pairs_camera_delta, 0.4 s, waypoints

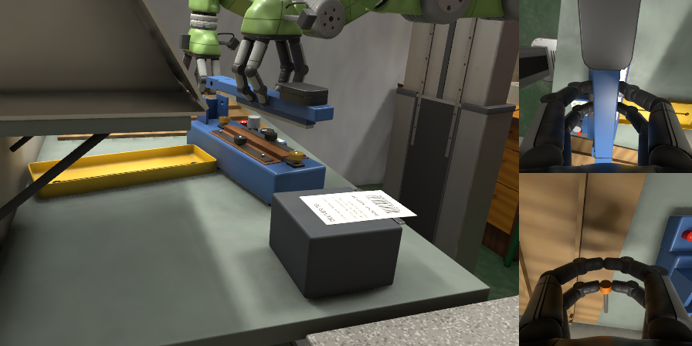R -140 -179 1057, -11 94 32, 53 33 -78, 0, tips 19 -8 130, 18 5 130, -18 15 130, -18 -15 131. L 16 -127 745, -4 94 34, -82 17 -55, 29, tips 18 22 146, 18 -23 146, -18 -23 146, -18 22 146. Base. Camera 292, 5 -94 -35

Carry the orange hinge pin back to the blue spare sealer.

R: position x=+49 y=+8 z=-27 rotation rx=-0.6 ry=+0.1 rz=-0.2 thumb thumb_x=+0 thumb_y=+1 thumb_z=-1 index index_x=+0 index_y=-3 index_z=-1 middle middle_x=+0 middle_y=-4 middle_z=-1 ring ring_x=+0 ring_y=+4 ring_z=-2 | L: position x=-24 y=-8 z=+28 rotation rx=+0.4 ry=+3.7 rz=+2.2 grip=-15 thumb thumb_x=+0 thumb_y=-33 thumb_z=-17 index index_x=+1 index_y=+46 index_z=-28 middle middle_x=+1 middle_y=+46 middle_z=-27 ring ring_x=+1 ring_y=-46 ring_z=-28 | base forward=+0 left=+0 turn_left=+0.0
